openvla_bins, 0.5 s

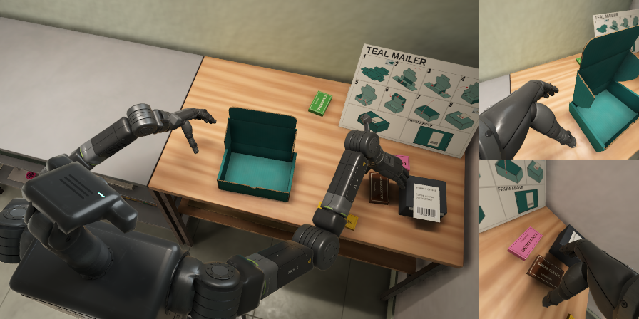R 442 49 1214, 4 48 88, 99 10 -10, 96, tips 15 -12 123, 21 106 124, 4 107 126, -13 107 122, -28 104 102. L -111 -77 1219, 52 59 62, -41 81 -42, 96, tips 15 12 123, 21 -106 124, 4 -106 125, -13 -107 121, -28 -104 102. Base. Camera 1969, -4 -48 -88

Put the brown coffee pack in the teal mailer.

130 147 164 128 128 128 255 128 128 128 128 128 128 128 128 128 128 128 128 128 128 128 128 128 128 128 128 128 255 128 128 128 128 128 128 128 128 128 128 128 128 128 128 128 128 128 128
